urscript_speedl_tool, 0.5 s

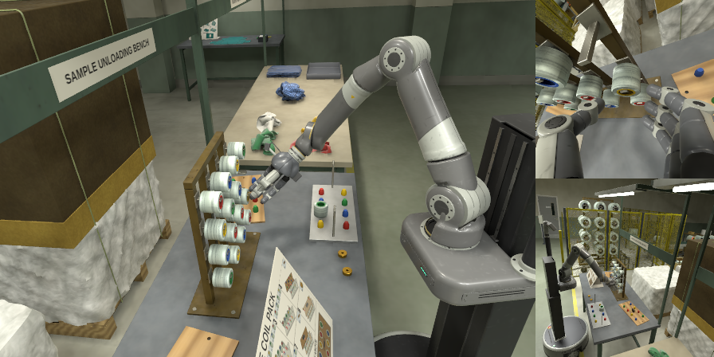R -70 689 1099, -74 62 -26, 12 50 86, 67, tips 0 -46 176, 30 44 178, 0 44 178, -30 43 178. Base. Camera 902, -3 50 87, 100 5 0

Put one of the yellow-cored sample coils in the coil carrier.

speedl(in_tool([0.033, -0.001, 0.060, 0.00, 0.44, -0.01]), a=5)
rq_move(142)
set_thumb([0.000, 0.000, 0.000])
set_index([0.000, 0.000, 0.000])
set_middle([0.000, 0.000, 0.000])
set_ring([0.000, 0.000, 0.000])
set_base([0.000, 0.000, 0.000])
